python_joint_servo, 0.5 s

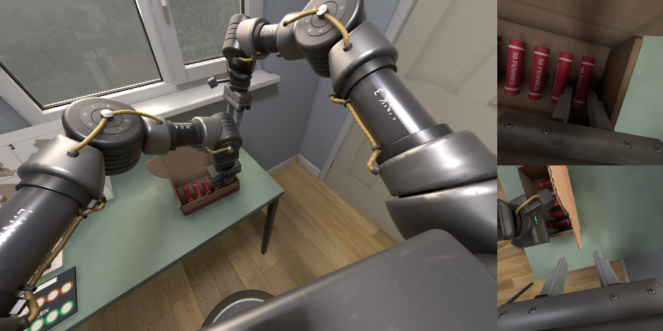R joints 114 6 -137 54 -54 57 -134, 664 -147 1005, -10 25 -96, 98 22 -4, 44. L joints 95 -17 -119 68 -66 4 10, 553 -71 823, 20 5 -98, 22 -98 0, 26. Torso joints 691. Base. Camera 125 -26 1385, 64 -21 -74, -32 -95 0
right.servo_j([1.981, 0.099, -2.384, 0.950, -0.935, 0.995, -2.339])
right.gripper.move(0.044)
left.servo_j([1.662, -0.302, -2.070, 1.184, -1.144, 0.065, 0.175])
left.gripper.move(0.026)
torso.move(0.691)
base.move(0.000, 0.000, 0.000)

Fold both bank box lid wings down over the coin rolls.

right.servo_j([1.981, 0.097, -2.386, 0.947, -0.935, 0.997, -2.339])
left.servo_j([1.828, -0.216, -1.954, 1.445, -1.238, 0.024, 0.268])
left.gripper.move(0.031)
